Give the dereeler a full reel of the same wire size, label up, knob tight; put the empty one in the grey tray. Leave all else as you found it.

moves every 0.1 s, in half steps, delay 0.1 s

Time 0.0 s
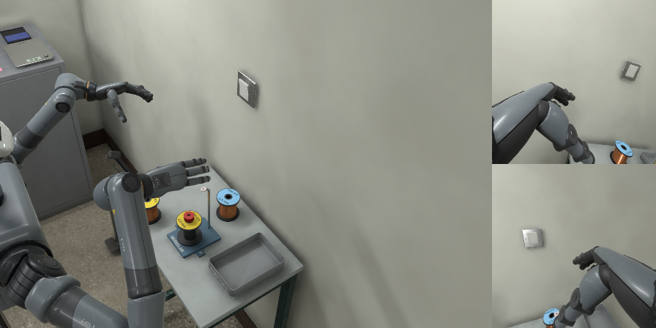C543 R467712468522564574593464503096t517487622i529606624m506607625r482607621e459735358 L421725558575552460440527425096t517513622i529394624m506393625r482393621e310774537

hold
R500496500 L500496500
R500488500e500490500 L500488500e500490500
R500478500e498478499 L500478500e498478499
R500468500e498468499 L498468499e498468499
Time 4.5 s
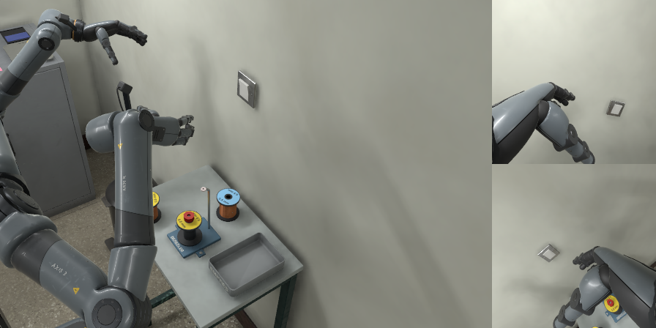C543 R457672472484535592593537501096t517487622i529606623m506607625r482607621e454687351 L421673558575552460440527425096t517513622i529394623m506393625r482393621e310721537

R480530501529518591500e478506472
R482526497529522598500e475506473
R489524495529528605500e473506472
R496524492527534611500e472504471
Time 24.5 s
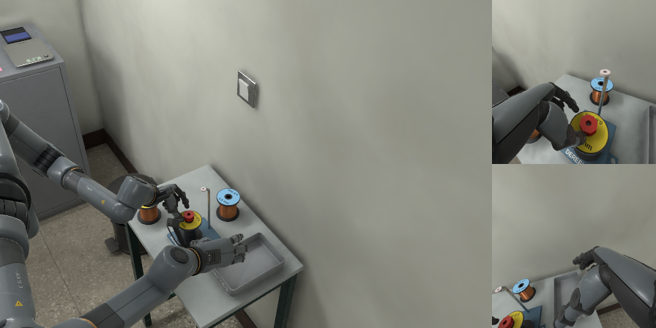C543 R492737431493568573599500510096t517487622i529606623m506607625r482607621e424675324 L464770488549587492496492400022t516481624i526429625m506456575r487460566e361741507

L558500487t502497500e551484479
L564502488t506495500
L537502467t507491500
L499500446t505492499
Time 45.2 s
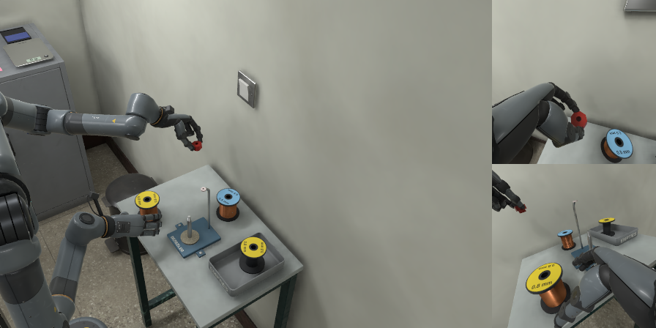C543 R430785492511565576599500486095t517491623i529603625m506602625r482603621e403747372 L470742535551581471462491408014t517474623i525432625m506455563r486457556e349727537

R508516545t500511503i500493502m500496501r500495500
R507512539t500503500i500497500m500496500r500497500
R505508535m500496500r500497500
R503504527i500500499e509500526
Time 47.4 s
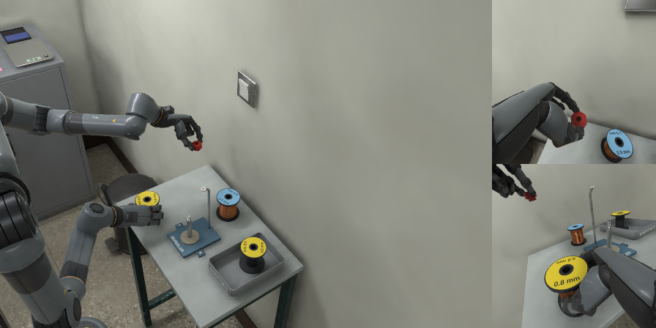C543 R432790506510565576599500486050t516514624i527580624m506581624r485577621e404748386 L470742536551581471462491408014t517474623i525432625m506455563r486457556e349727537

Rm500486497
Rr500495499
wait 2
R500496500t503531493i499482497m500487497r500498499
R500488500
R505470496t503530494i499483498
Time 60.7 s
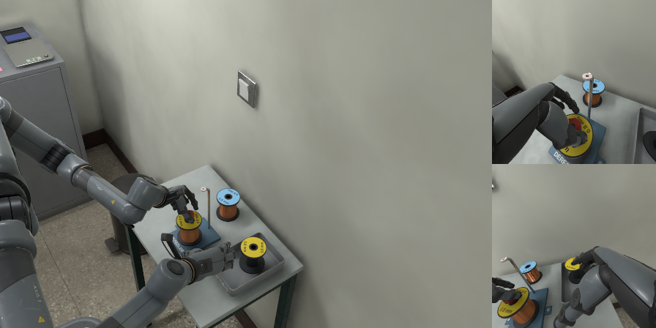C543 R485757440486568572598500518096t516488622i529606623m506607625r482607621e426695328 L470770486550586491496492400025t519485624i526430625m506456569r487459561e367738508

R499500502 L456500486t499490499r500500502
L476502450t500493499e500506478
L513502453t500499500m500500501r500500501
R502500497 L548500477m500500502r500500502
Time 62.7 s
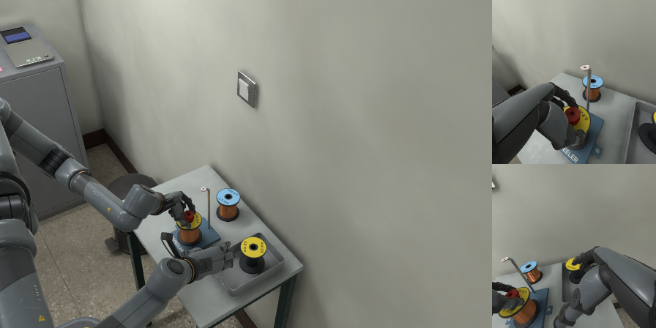C543 R485757441486568572598500519096t516488622i529606623m506607625r482607621e427695328 L471770479549587492497492400022t516479623i526424625m506456575r487459567e370738503

L484500547i500502500
L450500524i500499500
L439500518t499499500e451514529
R497498501 L440500519t498494500e452510530
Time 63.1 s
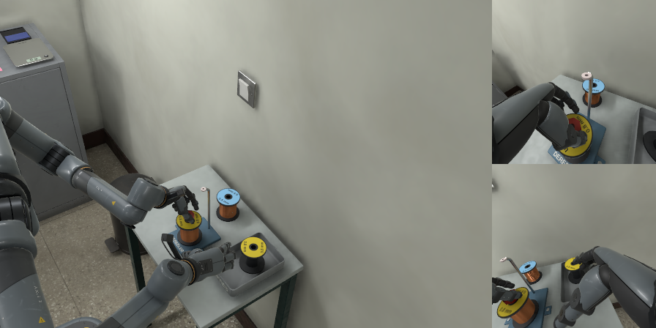C543 R486758440486568572598500519096t516488622i529606623m506607625r482607621e426695328 L470770485550586491496492400025t519485624i526429625m506456575r487459567e367739507

R498498503 L455500488t498490499e472510505
L476502450
L516502453t500498500
R503502495 L549500475t501501500
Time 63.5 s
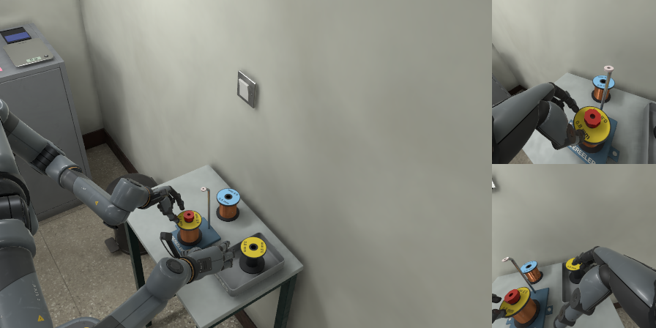C543 R485757441486568572598500519096t516488622i529606623m506607625r482607621e427695328 L460770483550586491496492400019t516478623i526428625m506456575r487459567e361741508

L557500484
L557500481
R501500498 L545500512i499509499
L524500550i499508499e504488529
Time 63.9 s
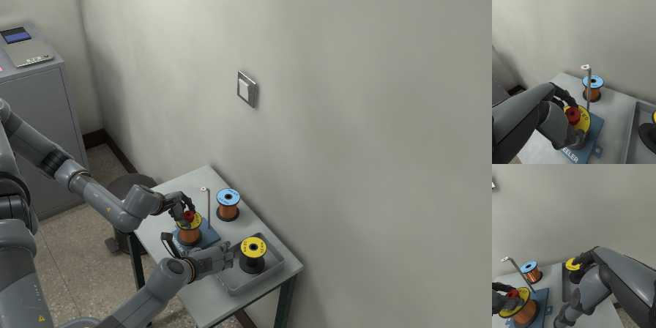C543 R485757441486568572598500519096t516488622i529606623m506607625r482607621e427695328 L471770479549587492497492400022t517479623i526423625m506456575r487459567e370739502

L485500546i500502500
R497498505 L451498525i500499500
L439500518i500498501
L440500519
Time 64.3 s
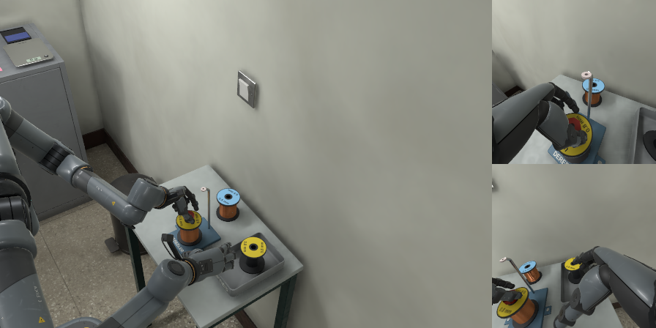C543 R486758440486568572598500519096t516488622i529606623m506607625r482607621e426695328 L472770485549586491496492400022t519482624i526430624m506456575r487459567e367739507

R498500503 L455500488t498490499
R499500504 L476502450e501508481
L516500453t500498500
R503500495 L549500478t501501501
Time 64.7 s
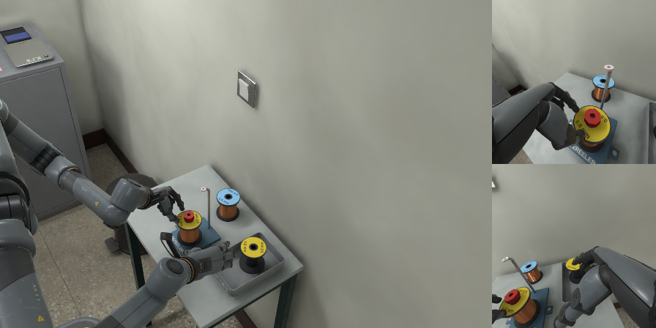C543 R485757441486568572598500519096t516488622i529606623m506607625r482607621e427695328 L460770483550586491496492400019t516478623i526428625m506456575r487459567e361741507

L557500484
L557500481t500501500
L545500512i499508499
R501500496 L524500550i499507499
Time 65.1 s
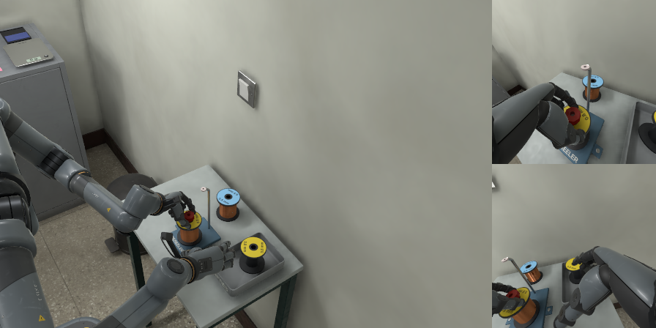C543 R485757441486568572598500519096t516488622i529606623m506607625r482607621e427695328 L471770479549587492497492400023t517479624i526424626m506456575r487459567e370739502

L485500546i500502499e476502535
R497498505 L452500523i500499500e460510530
L439500518
R497500501 L445500523t498494499
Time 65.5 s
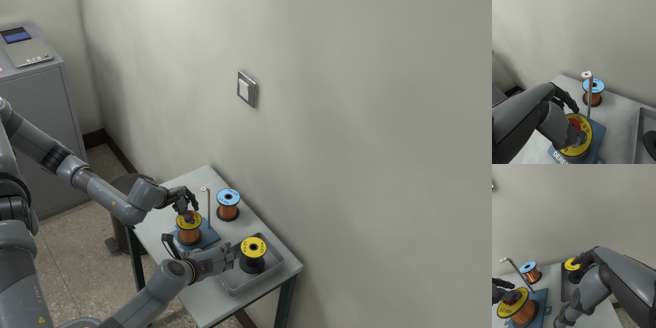C543 R486757440486568572598500518096t516488622i529606623m506607625r482607621e426695328 L470770485550586491496492400025t518484624i526430625m506456575r487459567e367739507

R497500501 L483500500t499490499
L522502472t500491499
L527502468t500498500
L514500483t502500501
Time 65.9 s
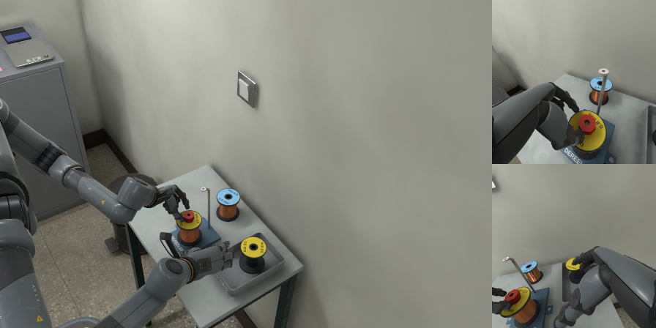C543 R485757441486568572598500519096t516488622i529606623m506607625r482607621e426695328 L465770485550586491496492400019t515478623i526428625m506456575r487459567e364740507

L505500496
L499500502t501501500
hold
hold
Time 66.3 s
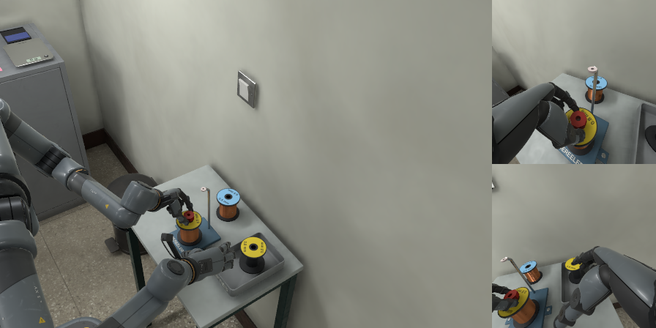C543 R485757440486568572598500519096t516488622i529606623m506607625r482607621e426695328 L468770483549587492497492400019t517478624i526428625m506456575r487459567e365740505

L472500488e484506506
R501500498 L453500477e472512505
L485500483
L532500493
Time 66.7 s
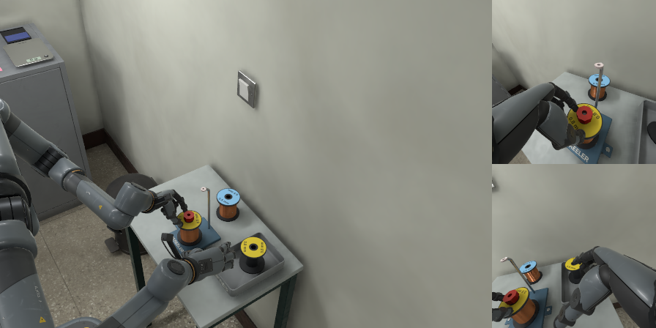C543 R486758440486568572598500519096t516488622i529606623m506607625r482607621e427695328 L462770481549587492497492400020t517479623i526428625m506456575r487459567e362741506

L557500488
L562500480
L549500510i499508499
R501500496 L525500549500502500500i499508499
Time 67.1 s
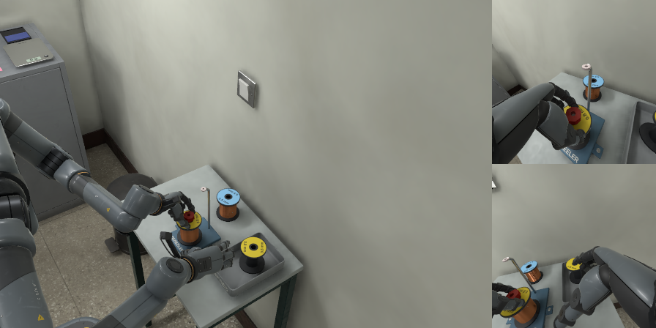C543 R485757441486568572598500519096t516488622i529606623m506607625r482607621e427695328 L471771479549587492497492400023t517479623i526423625m506456575r487459567e370739502

L484498547i500502500e478500536
L451498525i500499500
L440500519t499499500
R499500502 L442500521t498494499
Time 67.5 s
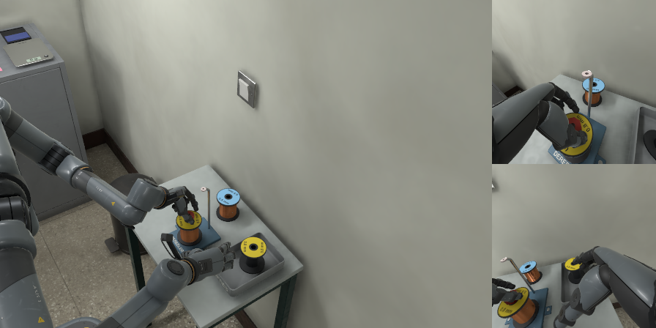C543 R485757440486568572598500518096t516488622i529606623m506607625r482607621e426695328 L470771485549586491496492400025t518485624i526430625m506456575r487459567e367739507

L456500486t498490499
L478500448
L515500454t500499500e528498473
R502500494 L548502477e544486482
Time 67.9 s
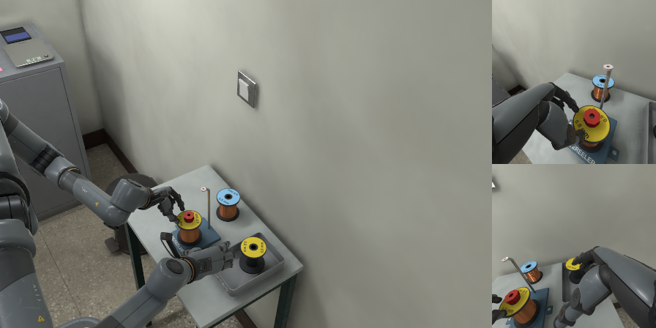C543 R485757441486568572598500519096t516488622i529606623m506607625r482607621e427695328 L461770483550586491496492400019t516478623i526428625m506456575r487459567e360742507

R502500497 L559500482e551482479
L558500479
R501502498 L545502512i499509499
L524500550i499508499
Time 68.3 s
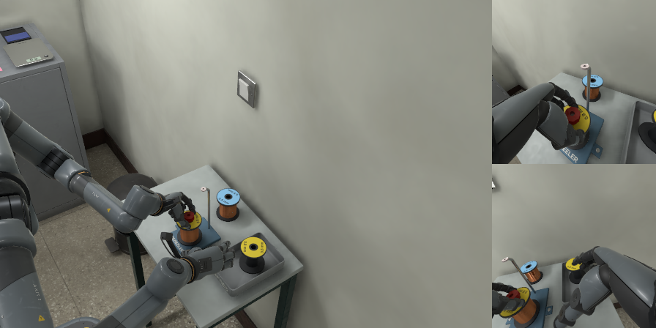C543 R485757441486568572598500519096t516488622i529606623m506607625r482607621e427695328 L471771479549587492497492400022t516479623i526424625m506456575r487459567e370738502

L484498547i500502500
R497498505 L451498525i500499500
L439500518
L440500519e452512527
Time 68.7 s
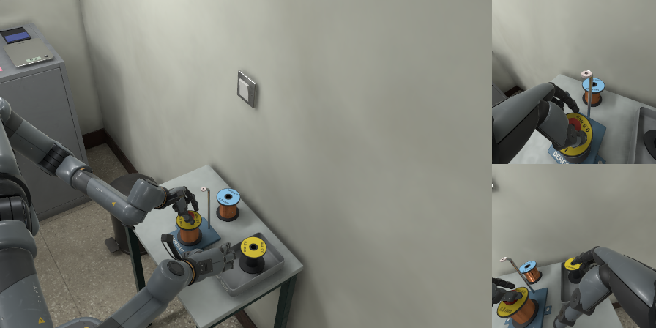C543 R485758440486568572598500518096t516488622i529606623m506607625r482607621e426695328 L470771485549586491496492400025t518485624i526430625m506456575r487459567e366739506

R499498502 L455500488t499490499e473508508
L476502450e499508477
L514500451t500499500e526500469
L548500477e543490476
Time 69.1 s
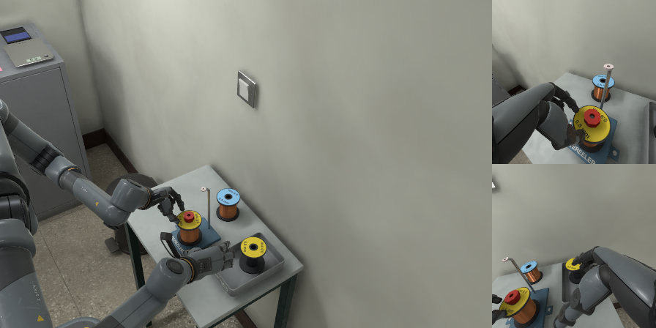C543 R485757441486568572598500519096t516488622i529606623m506607625r482607621e426695328 L460771483550586491496492400019t516478623i526429624m506456575r487459567e360741507

L560500483e550484476
L558500479i500504500
R501502498 L544502514i499508500
L524500550i499507500
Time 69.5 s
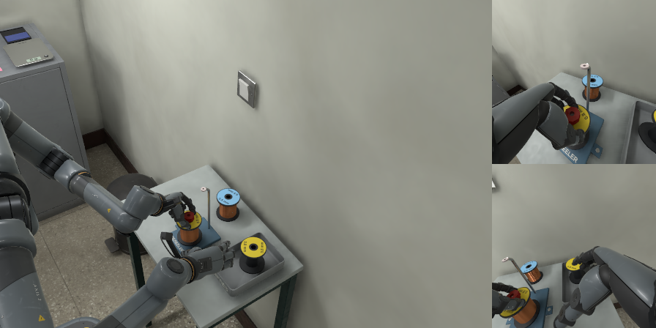C543 R485757441486568572598500519096t516488622i529606623m506607625r482607621e427695328 L471771479549587492497492400022t516478623i526424625m506456575r487459567e370739502

L485498546i500502500
L451498525i500499500
R498498503 L439500518e449514528
L440500519i500499500e452510527
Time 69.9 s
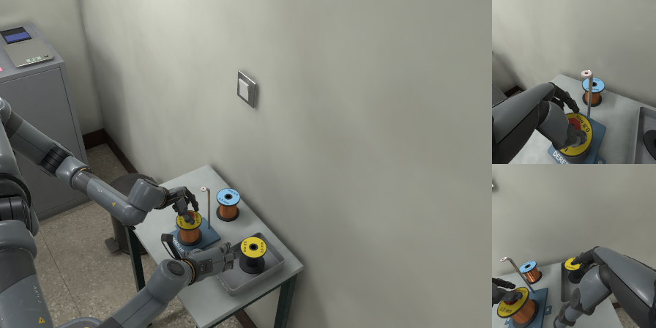C543 R485758440486568572598500518096t516488622i529606623m506607625r482607621e426695328 L470771485549587491496492400025t518484624i526429625m506456575r487459567e366739506

L454502490t498490499e471510504
R499500504 L476502450e499508477
L514500451t500499500
R502500497 L548500477
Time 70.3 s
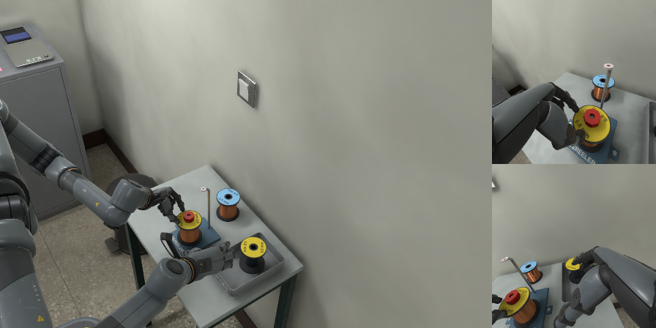C543 R485757441486568572598500519096t516488622i529606623m506607625r482607621e426695328 L460771483550586491496492400019t516478623i526428625m506456575r487459567e360741507

R502500497 L559500485
L555498477
R501502498 L520500499i499509499
L479500527i499509499
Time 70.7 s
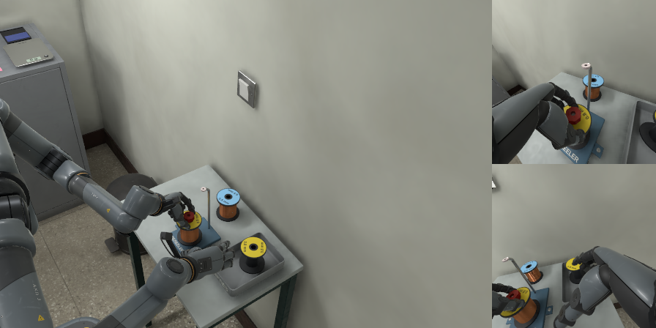C543 R485757441486568572598500519096t516488622i529606623m506607625r482607621e427695328 L470771479549587492497492400023t516479623i526422626m506456575r487459567e369739501

R497498498 L471498528i499506499e472506529
R495496504 L483496515i500505499
hold
hold
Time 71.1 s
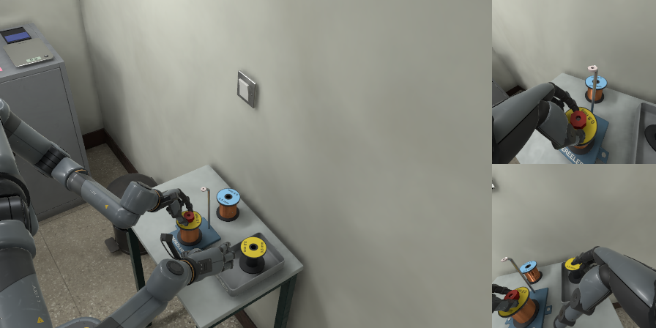C543 R485757440486568572598500519096t516488622i529606623m506607625r482607621e426695328 L467771483550586491496492400019t516479623i526430625m506456575r487459567e365740505

Li500501500
hold
L501500503500516500500i500501500
L504502505500544500500i500501500
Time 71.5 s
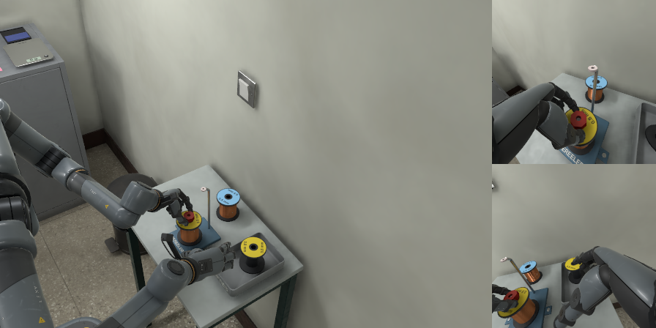C543 R485758440486568572598500519096t516488622i529606623m506607625r482607621e426695328 L467771483549587492496492400019t516479623i526430624m506456575r487459567e365740505

L505502503500548500500t500495500i500499500
L503500502498526499500
L502498501t500495500
L500500500500500500500i500503500
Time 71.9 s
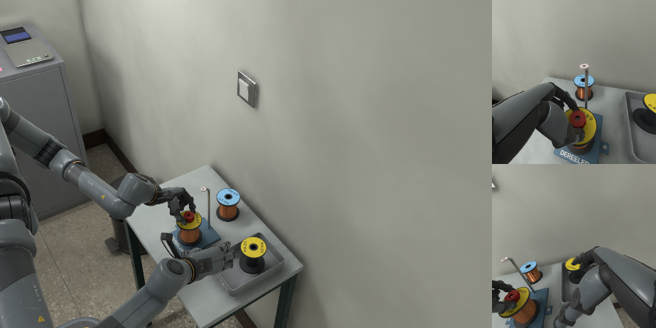C543 R485757440486568572598500519096t516488622i529606623m506607625r482607621e426695328 L468771483546587479470492405016t516476624i526429625m506456575r487459567e361739513

Lt502483496i499517496m500500498r500500498
Lt504469488i497531488m500500497r500500497
Lt505463484i497535484
Lt506462483i497535483m500500497r500500497
